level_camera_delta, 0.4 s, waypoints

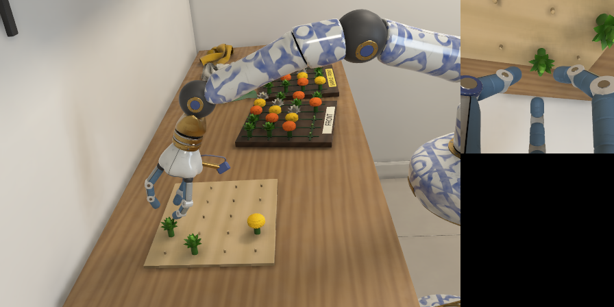R -197 579 922, -37 93 -2, -40 -18 -90, 43, tips 0 -29 147, 26 15 146, -25 15 147. Base. Camera 663, -5 45 89, 99 11 0

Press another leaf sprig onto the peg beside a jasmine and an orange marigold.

R495506495499500501500t500500500i500500500m500500500 B500500500
